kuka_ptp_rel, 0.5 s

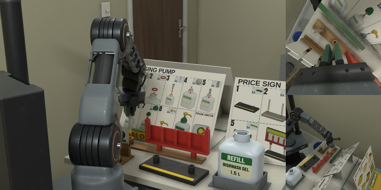R joints -41 30 96 17 38 136, 440 377 142, 10 33 -94, 95 -30 0, 11. Torso joints 489. Camera -455 -869 663, 59 76 -29, 79 -62 -2

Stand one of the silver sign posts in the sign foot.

PTP_REL {A1 4.45, A2 -13.45, A3 4.12, A4 -5.71, A5 8.59, A6 11.10}
GRIP(0.0)
